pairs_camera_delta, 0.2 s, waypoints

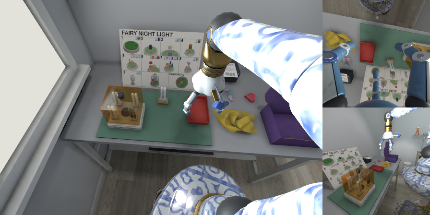R 133 -14 537, 1 56 83, -91 -35 24, 97, tips 0 -61 147, 47 27 147, -47 27 147. Camera 699, 0 -56 -83

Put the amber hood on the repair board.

position x=-51 y=-14 z=+10 rotation rx=+0.0 ry=+0.4 rz=+1.5 grip=-19 thumb thumb_x=+0 thumb_y=+8 thumb_z=+0 index index_x=-10 index_y=-6 index_z=+0 middle middle_x=+10 middle_y=-6 middle_z=+0
